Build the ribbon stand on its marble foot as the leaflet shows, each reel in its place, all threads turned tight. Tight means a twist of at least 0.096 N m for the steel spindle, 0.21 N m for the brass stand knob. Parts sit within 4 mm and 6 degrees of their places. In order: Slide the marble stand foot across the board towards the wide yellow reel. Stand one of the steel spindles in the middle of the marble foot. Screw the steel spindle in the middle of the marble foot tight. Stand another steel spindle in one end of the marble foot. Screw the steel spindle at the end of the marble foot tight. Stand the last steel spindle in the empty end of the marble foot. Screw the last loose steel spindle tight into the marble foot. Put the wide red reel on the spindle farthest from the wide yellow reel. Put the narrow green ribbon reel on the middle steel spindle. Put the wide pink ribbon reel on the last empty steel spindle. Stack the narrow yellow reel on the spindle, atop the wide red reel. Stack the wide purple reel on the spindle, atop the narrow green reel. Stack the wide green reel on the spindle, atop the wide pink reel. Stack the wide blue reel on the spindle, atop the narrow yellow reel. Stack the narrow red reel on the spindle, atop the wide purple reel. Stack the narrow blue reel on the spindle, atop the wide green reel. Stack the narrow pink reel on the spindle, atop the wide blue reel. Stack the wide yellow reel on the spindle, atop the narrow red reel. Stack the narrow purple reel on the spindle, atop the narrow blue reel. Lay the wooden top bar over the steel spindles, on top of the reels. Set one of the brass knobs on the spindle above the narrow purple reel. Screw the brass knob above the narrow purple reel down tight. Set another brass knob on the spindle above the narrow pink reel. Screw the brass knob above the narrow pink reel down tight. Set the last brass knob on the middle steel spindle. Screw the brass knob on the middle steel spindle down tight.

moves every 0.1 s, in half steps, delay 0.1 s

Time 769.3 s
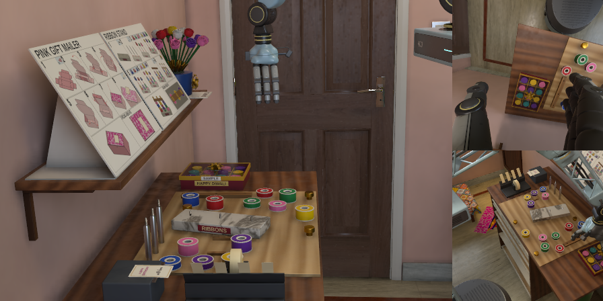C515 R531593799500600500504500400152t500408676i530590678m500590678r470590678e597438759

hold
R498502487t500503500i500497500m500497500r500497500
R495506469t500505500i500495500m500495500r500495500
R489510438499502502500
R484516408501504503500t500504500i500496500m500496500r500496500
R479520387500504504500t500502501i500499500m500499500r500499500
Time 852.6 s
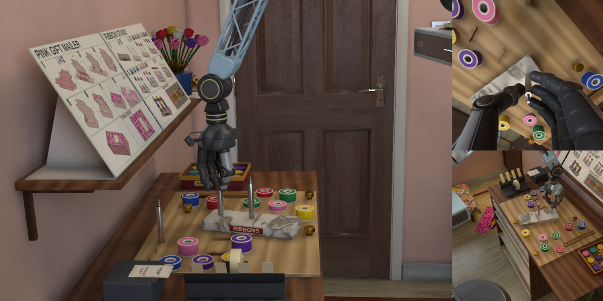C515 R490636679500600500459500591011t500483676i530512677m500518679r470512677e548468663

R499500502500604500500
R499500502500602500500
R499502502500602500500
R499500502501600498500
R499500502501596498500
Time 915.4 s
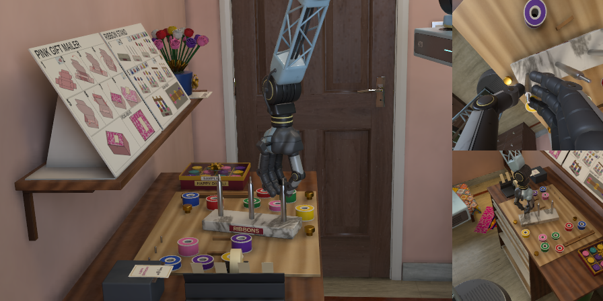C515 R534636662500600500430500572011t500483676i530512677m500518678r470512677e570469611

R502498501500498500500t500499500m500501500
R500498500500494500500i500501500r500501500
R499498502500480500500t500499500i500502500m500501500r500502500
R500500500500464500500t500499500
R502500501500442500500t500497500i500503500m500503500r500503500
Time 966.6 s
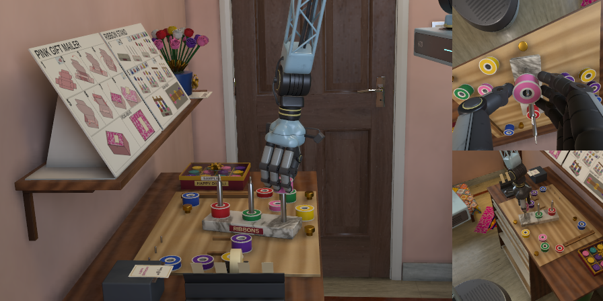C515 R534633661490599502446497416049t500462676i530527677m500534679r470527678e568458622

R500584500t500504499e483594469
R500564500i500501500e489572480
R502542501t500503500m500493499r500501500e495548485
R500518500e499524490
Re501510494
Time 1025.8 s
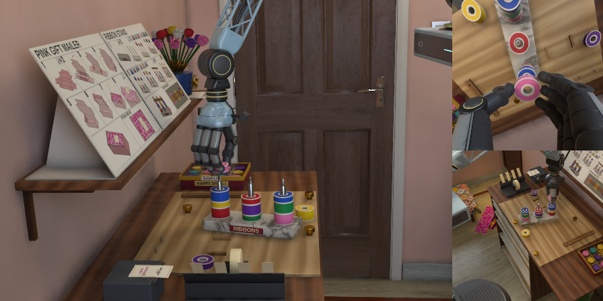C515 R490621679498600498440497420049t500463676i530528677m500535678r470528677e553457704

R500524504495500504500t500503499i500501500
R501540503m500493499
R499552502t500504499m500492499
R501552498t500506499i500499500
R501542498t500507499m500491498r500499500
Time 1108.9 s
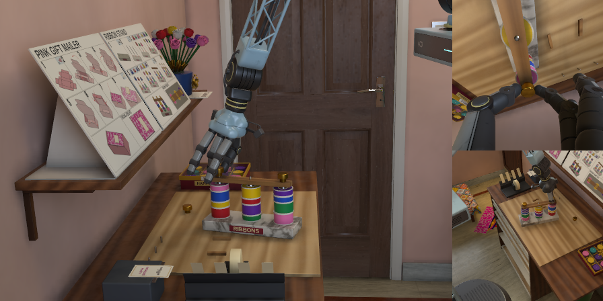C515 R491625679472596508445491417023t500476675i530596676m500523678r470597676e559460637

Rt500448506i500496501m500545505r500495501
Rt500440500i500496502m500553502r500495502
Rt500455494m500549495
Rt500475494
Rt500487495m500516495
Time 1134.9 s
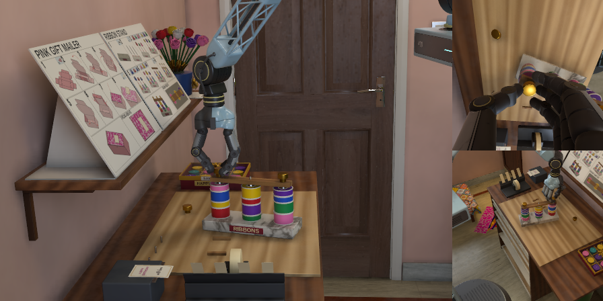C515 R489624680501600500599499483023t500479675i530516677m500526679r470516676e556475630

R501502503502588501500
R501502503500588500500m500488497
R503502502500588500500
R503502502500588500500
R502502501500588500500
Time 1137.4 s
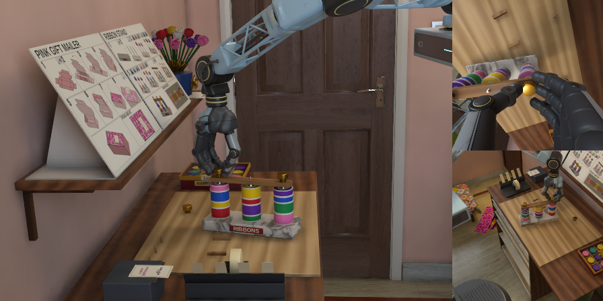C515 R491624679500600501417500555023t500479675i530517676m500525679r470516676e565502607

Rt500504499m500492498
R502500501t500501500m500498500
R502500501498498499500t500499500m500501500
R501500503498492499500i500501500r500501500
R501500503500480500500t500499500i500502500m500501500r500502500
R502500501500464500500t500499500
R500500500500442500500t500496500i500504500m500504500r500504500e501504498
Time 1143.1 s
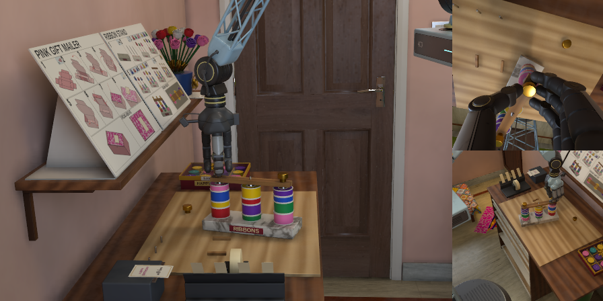C515 R490624679500600501499499600023t500479674i530514675m500526678r470514676e554464647

R499500502499588502500t500508497i500501500m500488497r500501500
R499500502499594502500t500507497m500489497e505530450
R499500502498594499500t500506498i500502501m500490498r500502501
R498500499500594500500
R499502502500592500500m500489497
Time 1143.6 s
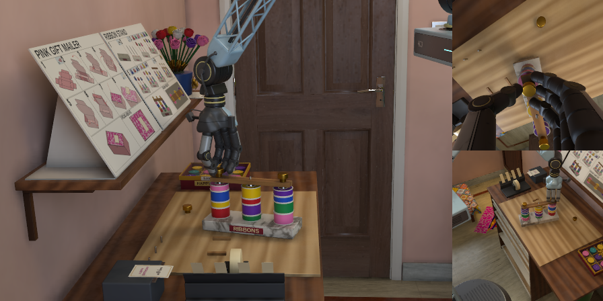C515 R489624679501600500569500572024t500478675i530515676m500525679r470515676e555470636

R499500502500590500500
R499502502500588500500
R499502502500588500500t500506498
R501500503500590500500m500490498
R501500503500588500500t500505499
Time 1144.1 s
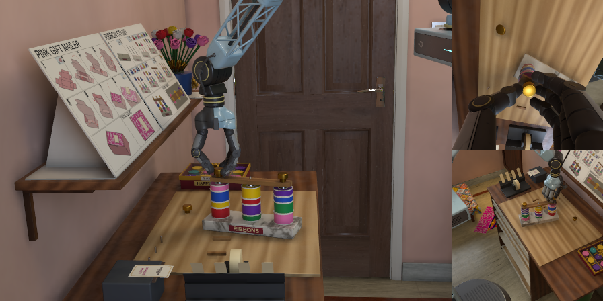C515 R489624680501600500600499498024t500478675i530515677m500525679r470516677e557477628

R502502501502586501500
R502502501502586501500i500501500m500490497r500501500
R502502501500586500500
R501502503500586500500t500504498m500491497
R501502503500586500500t500504499m500492498
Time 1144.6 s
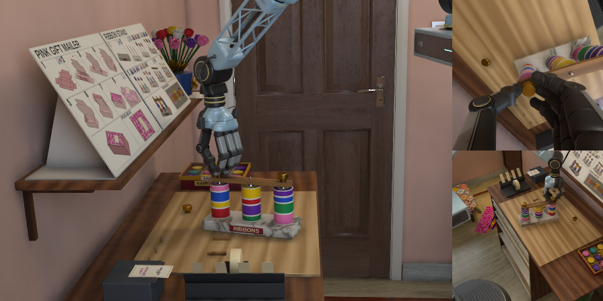C515 R489624680501600500567500426024t500478675i530516677m500525679r470517677e559483622

R502502501500586500500
R502500501500586500500m500490497
R502502501500586500500
R502502501500586500500
R502500501500586500500
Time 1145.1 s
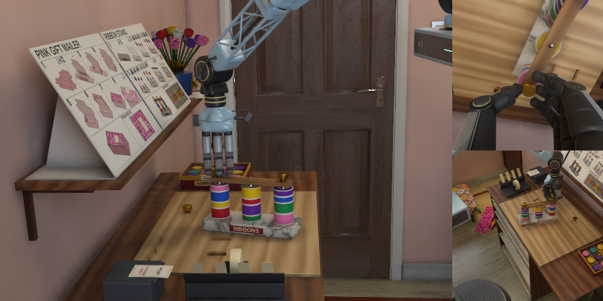C515 R490624680501600500495500400024t500478676i530516677m500525679r470517677e560488617

R502502501500586500500
R502502501500586500500
R502500501500586500500
R502502501500584500500
R502502501500582500500
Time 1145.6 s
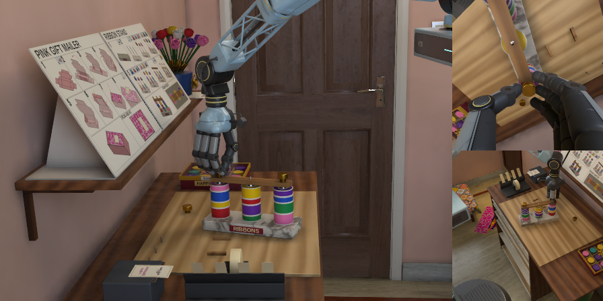C515 R490624680500600500425500434024t500478676i530516677m500525679r470517677e561491614

R502500501500582500500
R502500501500584500500
R501502498500584500500e505522487
R501502498500582500500e507528483
R500500500501578498500e506532485
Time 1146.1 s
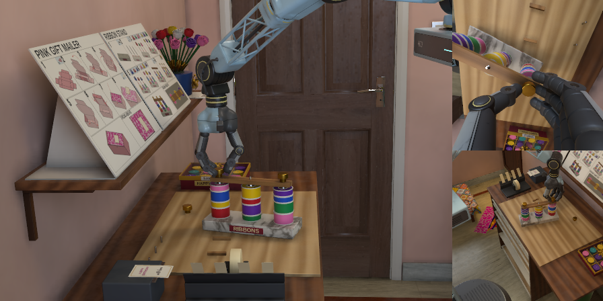C515 R490624680500600500400500504024t500478676i530516677m500525679r470517677e563495611

R502502501500570500500
R502500501500554500500
R502500501500528500500
hold
hold
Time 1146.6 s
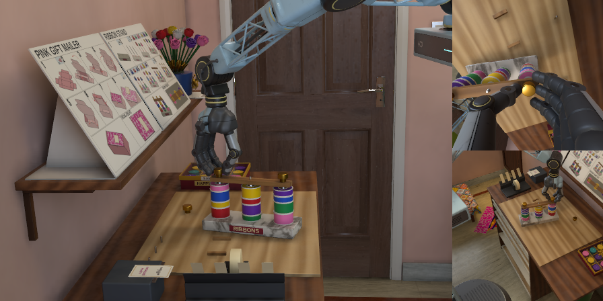C515 R490624679500600500417500555024t500477676i530516677m500525679r470517677e564499609

R502500501m500492498
R502498501t500502499m500496499
R502498501500496500500t500499500m500501500
R502500501500492500500i500501500r500501500
R502500501500480500500t500499500
R502500501500464500500t500499500i500502500m500501500r500502500
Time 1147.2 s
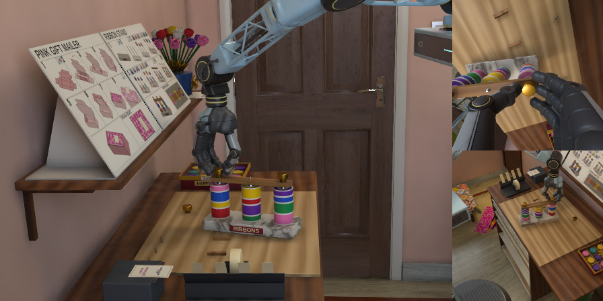C515 R490624679500600500414500552027t500476676i530517677m500526679r470517677e564499609

R501500503500444500500t500498500i500503500m500502500r500503500e487458527
R501500503500426500500t500494500i500508500m500505499r500507500e483440538
R499496502500418500500t500492500i500511501m500508499r500511501
R501500503500418500500t500493500i500510501m500505499r500510501
R500500500500418500500m500501500
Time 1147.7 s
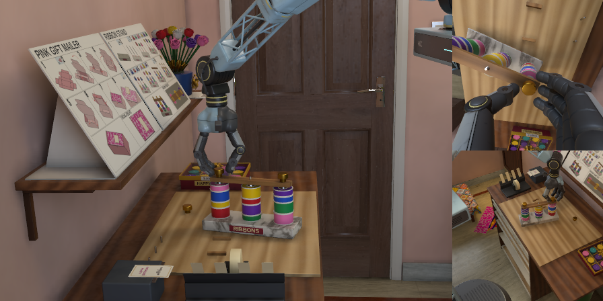C515 R491624680500600500400500494039t500470676i530526677m500533678r470526677e561490614

R500500504500416500500m500498500
R498500503500414500500i500502500
R499500502500414500500m500498500
R497500501500414500500
R497500501500416500500
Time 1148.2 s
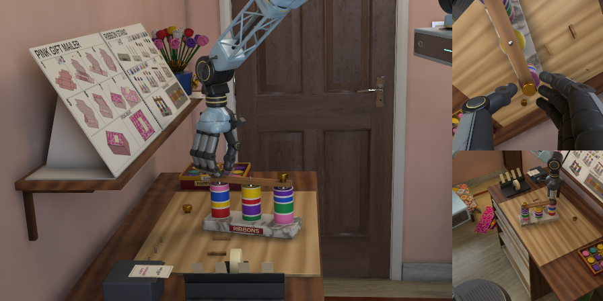C515 R490624680500600500433500426041t500467676i530531678m500531678r470530678e560486618

R496500502500416500500
R496498500500414500500
R496500500502412501500
R494500499502412501500
R495500497500412500500e494474527
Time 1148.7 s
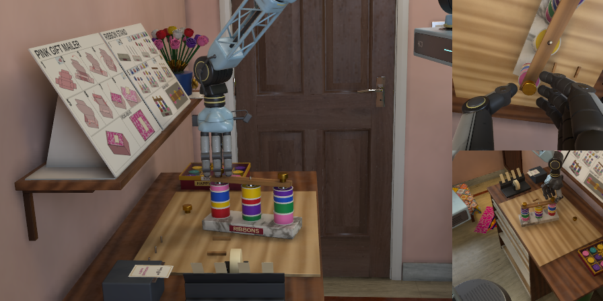C515 R489624680500600500507500400040t500467676i530531678m500531678r470530678e558482623

R496498495500412500500
R498498496500412500500
R501500491500410500500
R501500491500410500500
R501500494500410500500
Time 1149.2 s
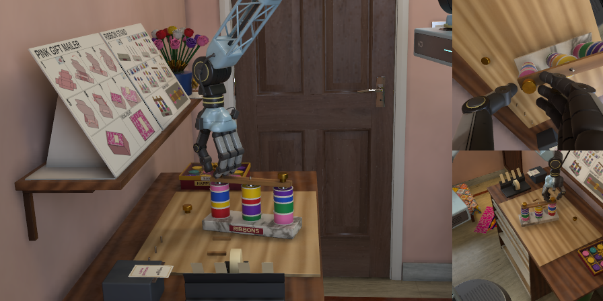C515 R488624679500600500578500437040t500467676i530531678m500531678r470530678e557476629

R503498495500410500500
R506498494500408500500
R508500493500408500500e495470536
R509500496500408500500
R510500499500406500500
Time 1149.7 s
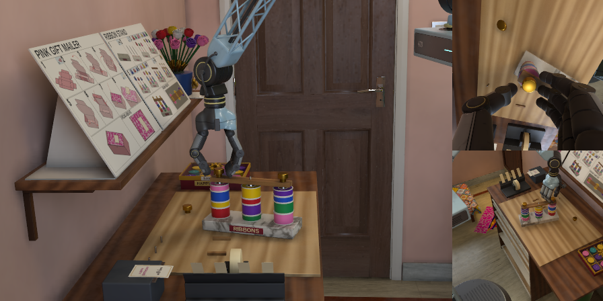C515 R490624677500600500599500517040t500467676i530531678m500531678r470530678e556469637

R512498500500404500500
R511498501500404500500
R510498506500404500500
R509500508500406500500
R505500507498422499500e496488535
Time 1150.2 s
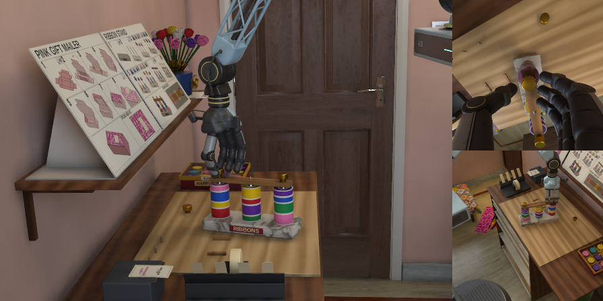C515 R492624678500600500549500587040t500467676i530531678m500531678r470530678e554462648

R501498505498442499500e499494518
R501500503500470500500
hold
R501500498500500500500
hold
hold
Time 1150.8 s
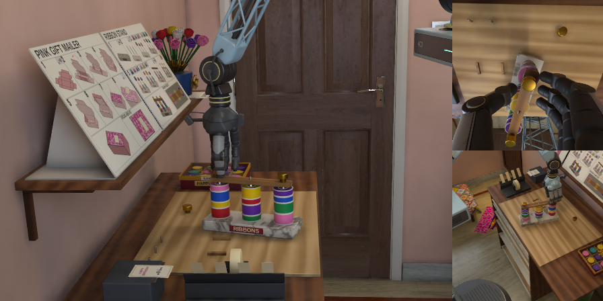C515 R493624678500600500516500599040t500467676i530531678m500531678r470530678e554460653

hold
Rt500504500i500497500m500496500r500497500
Rt500505500i500496500m500495500r500496500
Rt500505500i500496500m500495500
Rt500505500i500496500m500495500r500496500
Rt500505500i500496500m500495500r500496500
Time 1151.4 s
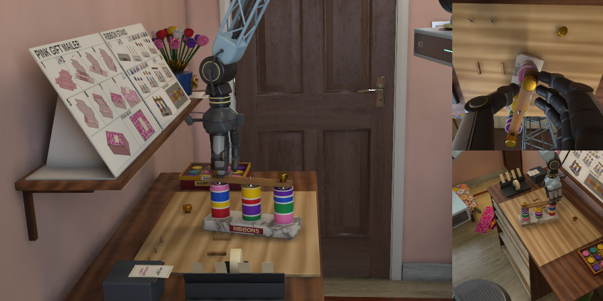C515 R493624678500600500516500599031t500472676i530527678m500526678r470527678e554460653

Rt500505500i500496500m500495500r500496500
Rt500505500i500496500m500495500r500496500
Rt500505500i500496501m500500499r500496501
R500500500t500505500i500496501m500501500r500496501
Rt500505500i500495500r500496500
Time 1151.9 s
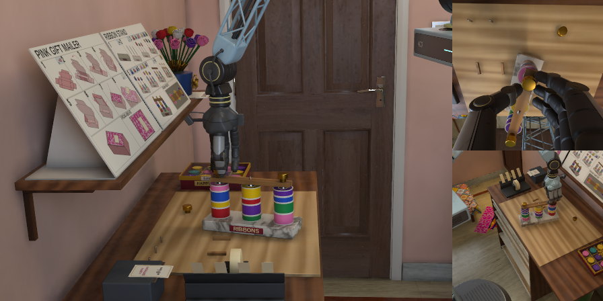C515 R493624678500600500516500599020t500479676i530521678m500523678r470521678e554460653

Rt500502500i500494500r500494500
Rt500499500i500494500r500494500
Ri500499500r500495500
Rr500494500
Ri500501499r500494500
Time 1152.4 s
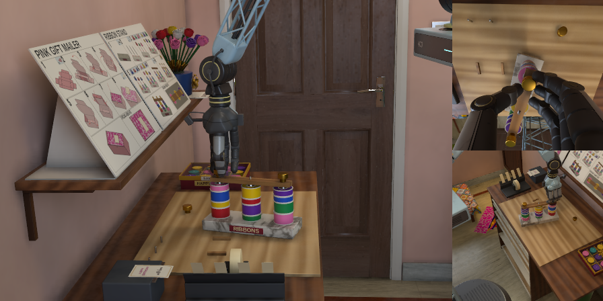C515 R493624679500600500516500599021t500479676i530518679m500524678r470513678e554460653

Rr500494500
Rt500506498i500495499m500497499r500498499
Rt500512495i500491497m500493498r500497497
Rt500516493i500489496m500491497r500495496
Rt500514494
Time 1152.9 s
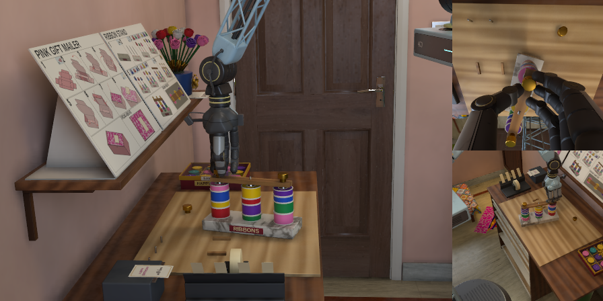C515 R493624678500600500516500599017t500482675i530517678m500522678r470506676e554460653

R500498500500514500500
R499498497500536500500t500513495r500499500
R496500495500560500500i500491497
R494500494500582500500t500514494i500490497m500491497
R494500494500592500500t500516493i500489496m500490497r500498499
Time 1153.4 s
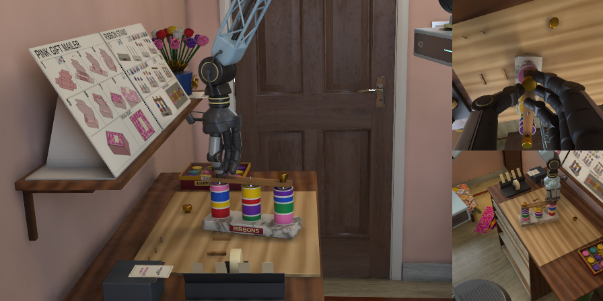C515 R492624677500600500547500588016t500483675i530516678m500522678r470503675e554462648

R493500496500594500500t500518493i500488496m500489497r500497499
R493500496500592500500t500519492i500487496e505526459
R492500498500592500500m500488496e504528461
R493500500500590500500t500518492i500487495e506536453
R492502502500588500500
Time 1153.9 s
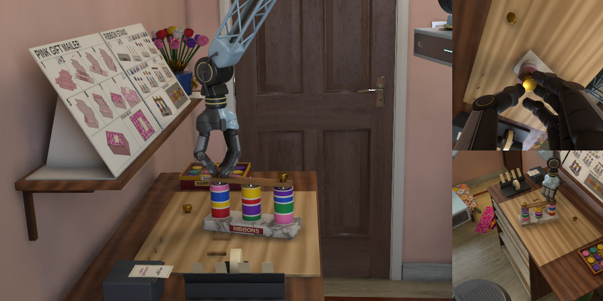C515 R490624676500600500597500522015t500483675i530516678m500521678r470500674e556469636

R492502502500588500500
R493500505500590500500
R494500506500590500500
R494500506500588500500
R496500507500588500500
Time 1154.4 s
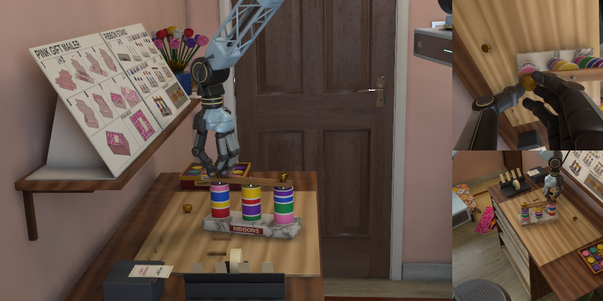C515 R487624677501600500583499444015t500483675i530516678m500521678r470500674e557478627

R497502510500588500500
R499500511500590500500
R499500509500590500500
R501500510500588500500
R503500511502588501500
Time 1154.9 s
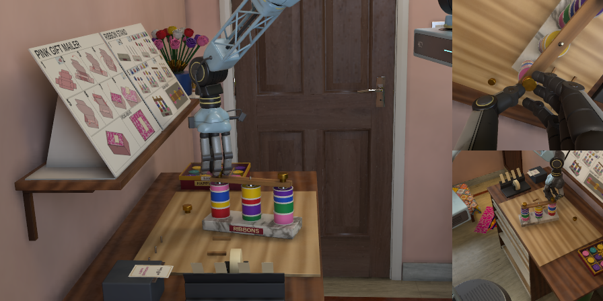C515 R487624680501600500516500401015t500483675i530516678m500521678r470500674e558485622

R504500509502590501500
R504500509500590500500
R507500508500588500500
R508500507500588500500
R509500505500588500500
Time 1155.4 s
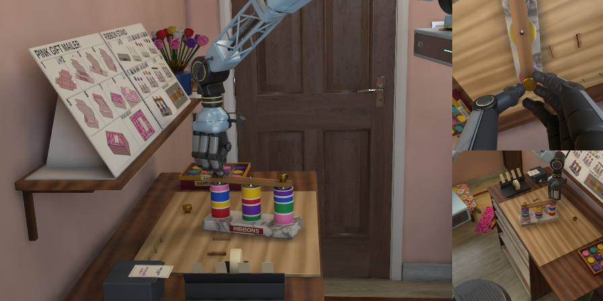C515 R488624682501600500439500421015t500483675i530516678m500521678r470500674e559489619

R509500505500588500500
R510500503500588500500
R510500503503588499500t500515493i500488495m500489496r500501500e511522476
R509500501501584498500t500517492i500487495m500488496r500499500e514544467
R507500500500576500500e514534471
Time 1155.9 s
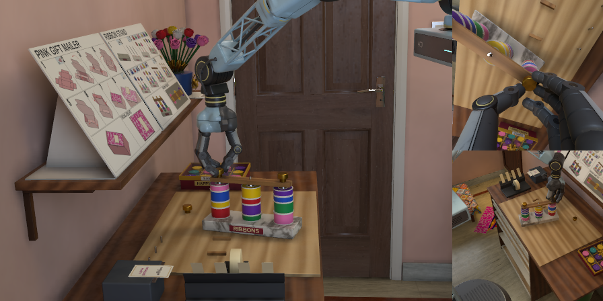C515 R490624683500600500401500489014t500483675i530516678m500521678r470501674e560493615

R507500500500564500500i500488496r500499500
R504500500500546500500
R502500501500528500500
R502500501501514498500
hold
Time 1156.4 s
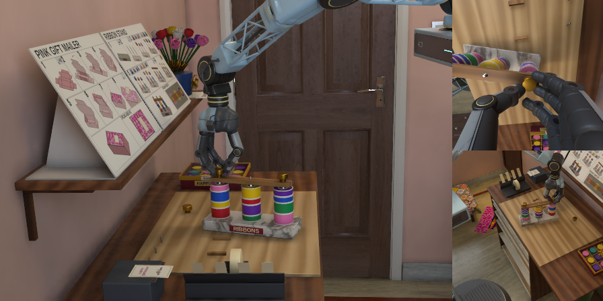C515 R492624683500600499405500531014t500484675i530515678m500521678r470500674e562498611

hold
Rt500514494i500491497m500490497
R501502503t500505498i500496499m500496499
Rt500499500i500501500m500501500
R501498503r500501500
R500484504502502501500i500501500r500502500
R498470508502498501500t500500499i500502500m500501500
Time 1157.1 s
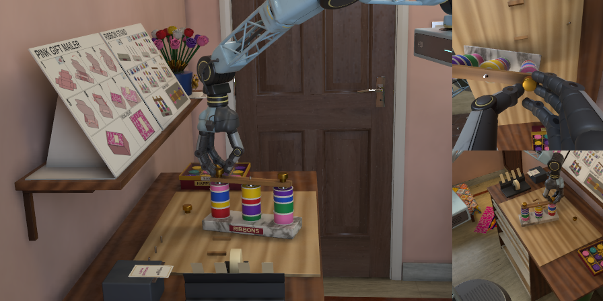C515 R492624682501600500405501531019t500481675i530516678m500523678r470500674e562498611

R493476512504486500500t500499499i500502499m500502499r500503500
R487496515508472498500t500494500i500506500m500506500r500510502
R477518524511456497500t500490501i500509500m500509500r500518503
R473528531512446500500t500487501i500511500m500511500r500522503
R473532535512440502500t500486501i500511500m500512500r500523502
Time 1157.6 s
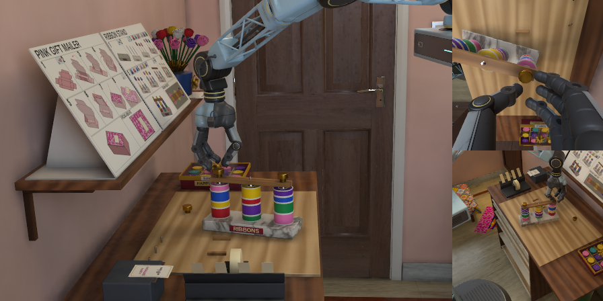C515 R489622686501600505401500512028t500477675i530523678m500528678r470510675e562498612

R473532535514438503500t500487500i500512500m500512500r500520501
R474534533515440506500t500487500i500512500m500512500r500517501e495532504
R474534533514440508500t500487500i500512500m500512501r500514501
R473532535511440509500t500488500i500511500m500511500r500512500
R475530536511442509500t500492500m500506500r500508500
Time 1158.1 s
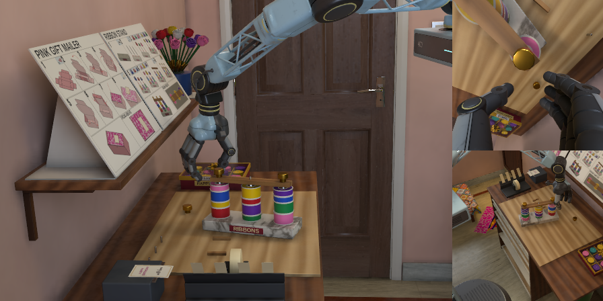C515 R481631696492599515409499458065t500458676i530540678m500547678r470540678e560506615

R475530536508442509500m500502500
R477532533505444507500m500499500e482518531
R475532536503442506500m500498500
R474536538502440504500m500497500
R473536535501446503500m500497500e477534552
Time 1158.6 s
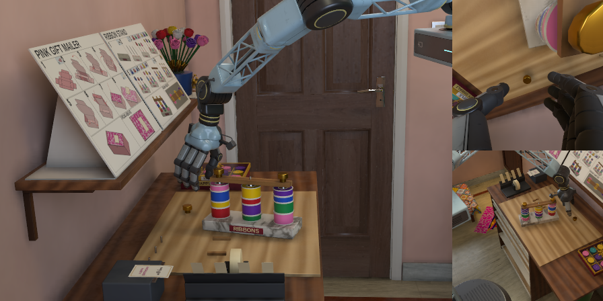C515 R474639705478597513444498417078t500451676i530547678m500551678r470547678e555510623

R476538530499454502500m500497500e479542548
R482538520499468502500e485536542
R487538511e491530527
R489520503499496502500e498514512
hold
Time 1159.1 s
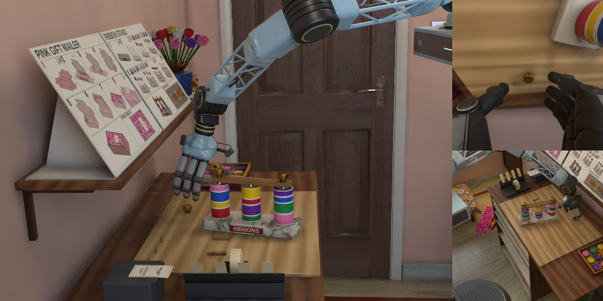C515 R467649711474596504476498403074t500450676i530547678m500548678r470547678e549519635

R498498499
hold
hold
hold
R497514501t500502500i500498500m500498500r500498500
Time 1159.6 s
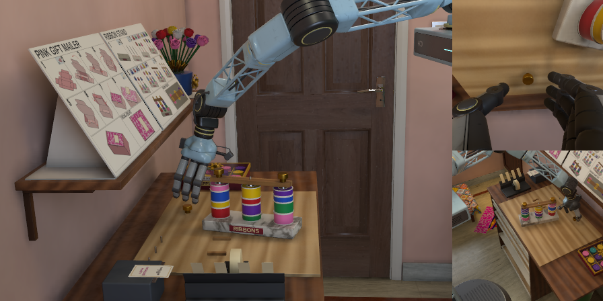C515 R467651711474596503476497403074t500450676i530547678m500548678r470547678e549520636

R492530502t500506500i500494500m500494500r500494500
R489540503t500509500i500491500m500491500r500491500
R490536501t500511500i500489500m500489500r500489500
R493530500t500512500i500488500m500488500r500488500
R495524501t500512500i500488500m500488500r500488500
